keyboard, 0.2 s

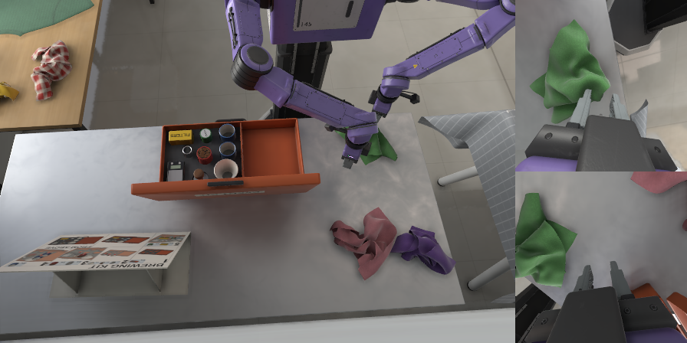R 290 1025 490, 6 100 -3, -39 0 -92, 34. L 406 1052 671, -1 100 0, 39 1 92, 36. Base. Camera 1111, -1 92 40, 100 1 0

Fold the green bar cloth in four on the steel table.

R> d29 f18 w4 i1 j1 L> d16 r15 s8 q5 j1
